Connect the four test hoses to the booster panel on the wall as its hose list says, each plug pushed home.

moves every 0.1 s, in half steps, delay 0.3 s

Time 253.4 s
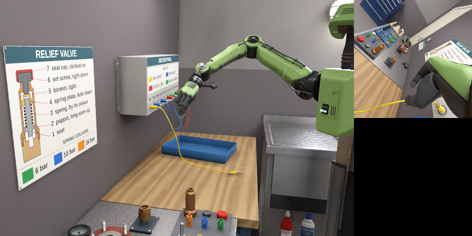C512 R504565594459591495470482406012t515528624i516566626m506543574r490540566e594494643

hold
hold
hold
hold
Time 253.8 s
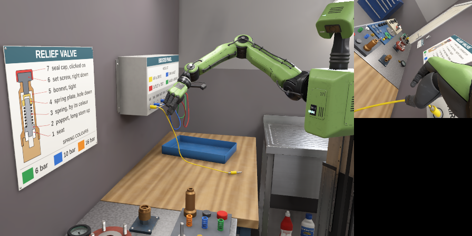C512 R494565591460591496470482406012t515528624i516566626m506543574r490540566e581494638

hold
hold
hold
hold
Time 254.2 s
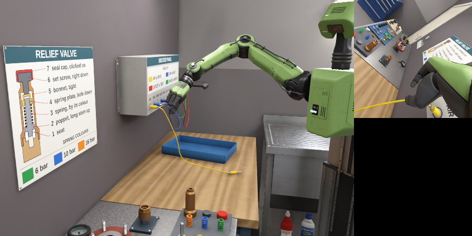C512 R496564591459591495470482406012t515528624i516566626m506543574r490540566e582494639

R500500500
hold
R499496499
R501484499e500484500
